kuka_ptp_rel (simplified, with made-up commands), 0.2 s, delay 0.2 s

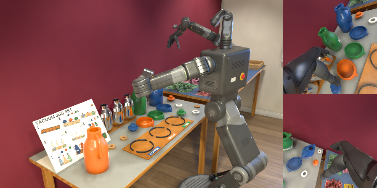R joints 103 35 -71 82 -110 91 -137, 575 -188 522, 0 0 -100, 100 0 0, 96, tips 15 -12 123, 21 106 124, 4 106 125, -13 107 122, -28 104 102. L joints 59 61 -69 115 54 -58 35, 459 228 220, -1 0 -100, -93 37 1, 96, tips 15 12 123, 21 -106 124, 4 -106 125, -13 -107 122, -28 -104 102. Torso joints 367. Base. Camera -779 1297 811, 73 -61 -33, -65 -76 -2

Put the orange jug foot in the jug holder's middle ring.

R: PTP_REL {A1 -0.11, A2 0.06, A3 -0.03, A4 0.11, A5 -0.04, A6 -0.08, A7 0.06}
L: PTP_REL {A1 -2.36, A2 -2.34, A3 -3.46, A4 -5.53, A5 -2.54, A6 6.65, A7 -1.95}
SET_torso({t1 1.0})
